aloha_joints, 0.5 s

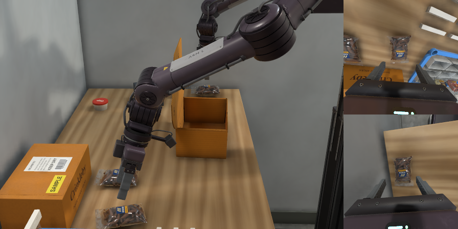R joints -1 58 -17 74 -61 -33 70, 357 -521 887, 0 -14 -99, -1 99 -14, 84. L joints 49 39 -76 55 -42 -30 101, 591 359 888, 31 20 -93, -20 97 14, 84. Torso joints 946. Base. Camera 408 1242 1501, 5 -90 -42, -100 -5 -2
[0.862, 0.680, -1.329, 0.965, -0.735, -0.523, 1.756, 0.77, -0.020, 1.021, -0.293, 1.292, -1.062, -0.578, 1.228, 0.77, 0.946, 0.000, 0.000, 0.000]

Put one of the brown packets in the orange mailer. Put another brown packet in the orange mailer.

[0.808, 0.471, -1.353, 0.580, -0.569, -0.393, 1.621, 0.77, 0.096, 0.871, -0.403, 1.014, -0.873, -0.564, 1.029, 0.77, 0.947, 0.000, 0.000, 0.000]
